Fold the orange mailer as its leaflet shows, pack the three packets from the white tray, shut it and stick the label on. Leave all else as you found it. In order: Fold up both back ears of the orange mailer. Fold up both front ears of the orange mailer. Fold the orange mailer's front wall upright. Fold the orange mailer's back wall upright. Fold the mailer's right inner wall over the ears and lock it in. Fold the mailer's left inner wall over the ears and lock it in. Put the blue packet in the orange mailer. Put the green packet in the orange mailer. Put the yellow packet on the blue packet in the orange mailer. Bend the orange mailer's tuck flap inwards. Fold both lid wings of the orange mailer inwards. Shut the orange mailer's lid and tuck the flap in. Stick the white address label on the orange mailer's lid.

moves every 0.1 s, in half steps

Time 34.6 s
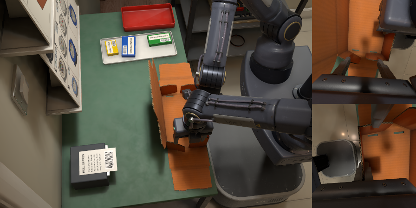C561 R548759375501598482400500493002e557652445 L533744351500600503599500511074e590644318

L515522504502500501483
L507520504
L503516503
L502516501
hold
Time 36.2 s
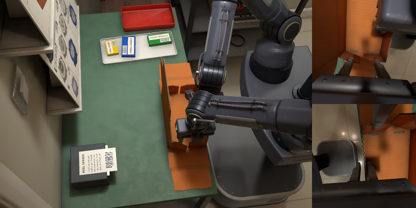C561 R548756375501598483400500492017e559651446 L534745352500600504599500511058e591643318

R494394526501508498500
R490406541503518497496
R479442563505536497500
R471480582511552496493
R468500593512562495500
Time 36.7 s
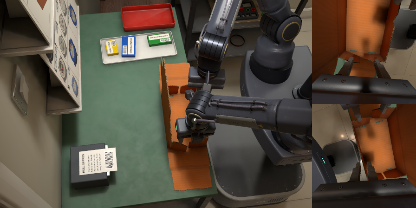C561 R545738386500599485400501510017e571642459 L534745352500600503599500511058e591643318

R467502597512564495500
R467500597511564496500 L502518501
R467502594513562497496 L500520503502502501500
R468504593511562496500 L499522502
R467506594511562496500 L499524502503502500500
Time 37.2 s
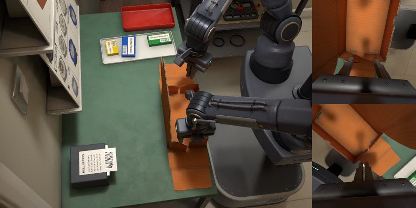C561 R536738413499600496425502566003e579639466 L534745352500600504599500511058e591643318

R466510596507564498500 L499526502
R463514596504564498495 L499528502503504500500
R461518595501564498500
R461524589500562500500
R466540576502552501500
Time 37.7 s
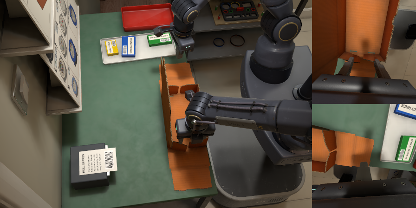C561 R527742437500600499472501596000e581639471 L534746352500600505600499510057e590644317

R473558561502542501500
R486558533500524500500
R496552512e469520503
R500546500
R500542500
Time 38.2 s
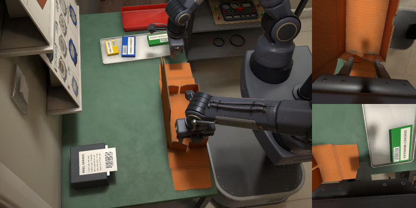C561 R524755446500600499492501600000e574643472 L534746352501600505600499510057e590644317

R500528500
hold
hold
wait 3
R497500497
hold
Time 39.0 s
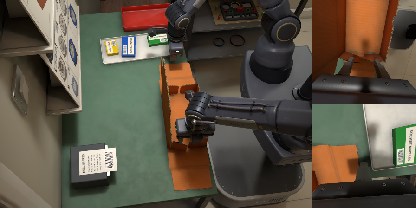C561 R524759445500600499491501600000e572645472 L534746352501600505600499509057e590644317

hold
hold
R500510497
R502518494
R503516487
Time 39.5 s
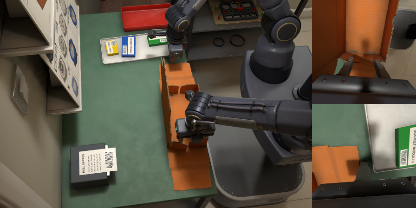C561 R524761445500600499491501600000e570645471 L534746352501600505600499509057e590644317

R503506484
R500496487
R500488490
R500476490
R501466486
